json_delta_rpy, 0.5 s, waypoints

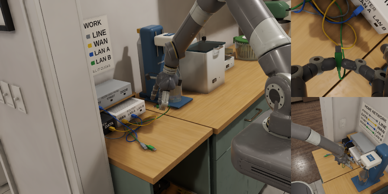R 683 -117 85, 25 18 -95, 73 -68 7, 9, tips 0 -19 157, 30 95 176, 0 14 160, -30 94 176. Base. Camera -203 773 662, 68 -62 -38, -70 -71 -10

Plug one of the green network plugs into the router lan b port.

{"arm": {"position": {"x": 48.3, "y": -12.0, "z": -32.4}, "rotation": {"roll": -0.4, "pitch": 0.4, "yaw": -33.0}, "grip": 0.00, "thumb": {"thumb_x": 0.0, "thumb_y": 11.9, "thumb_z": -6.9}, "index": {"index_x": 0.0, "index_y": -0.3, "index_z": 0.2}, "middle": {"middle_x": 0.0, "middle_y": -17.9, "middle_z": -10.0}, "ring": {"ring_x": 0.0, "ring_y": 0.4, "ring_z": 0.3}}}
